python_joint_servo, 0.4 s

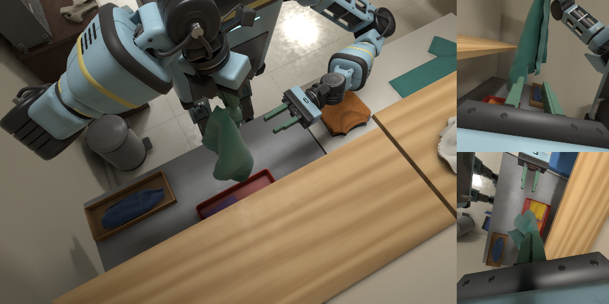R joints 133 35 -72 106 121 -103 -39, 344 -116 581, 14 17 -98, 85 49 21, 2. L joints 52 50 -61 129 131 -19 -69, 332 8 356, 6 -100 4, -100 -6 1, 34. Torso joints 501. Base. Camera 610 -234 1045, -35 13 -93, 47 88 -6
right.servo_j([2.323, 0.611, -1.264, 1.847, 2.108, -1.801, -0.689])
right.gripper.move(0.002)
left.servo_j([0.913, 0.871, -1.070, 2.243, 2.286, -0.335, -1.212])
left.gripper.move(0.034)
torso.move(0.501)
base.move(0.000, 0.000, 0.000)

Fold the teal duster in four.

right.servo_j([2.286, 0.610, -1.226, 1.835, 2.114, -1.816, -0.840])
right.gripper.move(0.003)
left.servo_j([0.779, 0.759, -0.974, 2.166, 2.343, -0.439, -1.352])
